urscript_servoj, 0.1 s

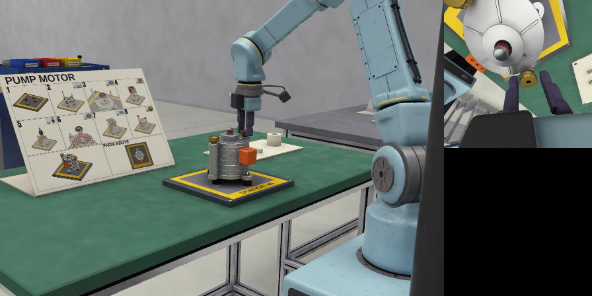R joints 31 22 29 109 -30 61 -79, 506 -63 136, 0 -1 -100, 93 -37 0, 33. Torso joints 482. Camera -304 899 382, 66 -71 -23, -73 -69 2
servoj([0.5384, 0.3845, 0.5139, 1.9044, -0.5301, 1.0676, -1.3836])
rq_move(137)
set_torso([0.482])

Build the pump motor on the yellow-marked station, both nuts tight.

servoj([0.6140, 0.4013, 0.5954, 1.9009, -0.5735, 1.0862, -1.7627])
